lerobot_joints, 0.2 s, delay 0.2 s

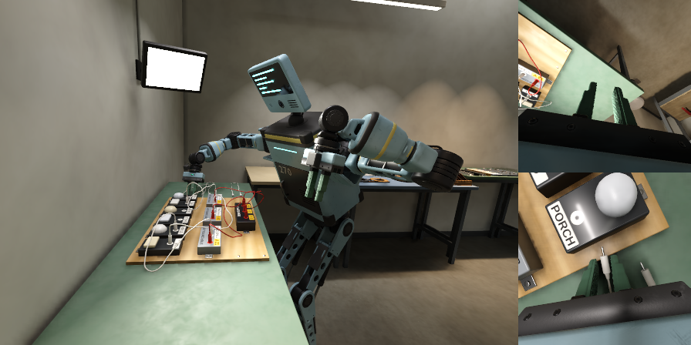R joints 102 83 -94 105 99 -51 142, 464 -422 13, 26 34 -90, 80 -60 1, 21. L joints 148 89 -95 127 -81 102 -139, 367 419 244, 20 1 -98, -3 100 0, 27. Torso joints 413. Base. Camera 849 909 443, -51 -83 -21, -86 51 5
{"right_j1.pos": 101.6, "right_j2.pos": 83.2, "right_j3.pos": -94.0, "right_j4.pos": 105.0, "right_j5.pos": 99.4, "right_j6.pos": -51.4, "right_j7.pos": 141.9, "right_grip.pos": 19, "left_j1.pos": 147.7, "left_j2.pos": 89.0, "left_j3.pos": -94.8, "left_j4.pos": 127.4, "left_j5.pos": -80.7, "left_j6.pos": 102.0, "left_j7.pos": -139.3, "left_grip.pos": 24, "t1.pos": 412.9, "forward.pos": 0.0, "left.pos": 0.0, "turn_left.pos": 0.0}

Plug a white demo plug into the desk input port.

{"right_j1.pos": 101.2, "right_j2.pos": 83.0, "right_j3.pos": -93.9, "right_j4.pos": 104.6, "right_j5.pos": 99.4, "right_j6.pos": -51.1, "right_j7.pos": 141.6, "right_grip.pos": 19, "left_j1.pos": 147.7, "left_j2.pos": 89.0, "left_j3.pos": -94.8, "left_j4.pos": 127.3, "left_j5.pos": -80.7, "left_j6.pos": 102.0, "left_j7.pos": -139.2, "left_grip.pos": 24, "t1.pos": 412.9, "forward.pos": 0.0, "left.pos": 0.1, "turn_left.pos": 0.0}
